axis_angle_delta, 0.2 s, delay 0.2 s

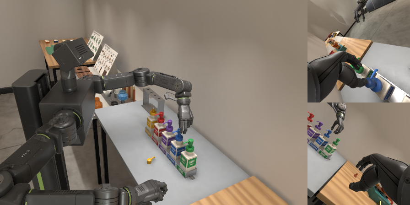R 421 -422 202, 45 27 -85, 73 43 53, 45, tips 13 11 105, 20 69 105, 5 68 106, -8 34 55, -18 33 50. L 562 -37 216, 0 0 -100, -8 100 0, 34, tips 13 -16 105, 20 -62 105, 5 -63 106, -9 -34 56, -18 -34 49. Base. Camera 367 -963 829, 5 89 -45, 100 -4 4

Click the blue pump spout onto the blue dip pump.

right position: 0.0 0.0 0.0; gripper: 4.5; thumb: 0.0 0.0 0.0; ring: 0.0 0.0 -0.1; little: 0.0 0.0 0.0
left position: 0.2 0.1 -0.6; gripper: 3.4; thumb: 0.0 0.0 0.0; index: 0.0 0.0 0.0; middle: 0.0 0.0 0.0; ring: 0.0 0.0 -0.1; little: 0.0 0.0 0.0
base: 0.0 0.0 0.0
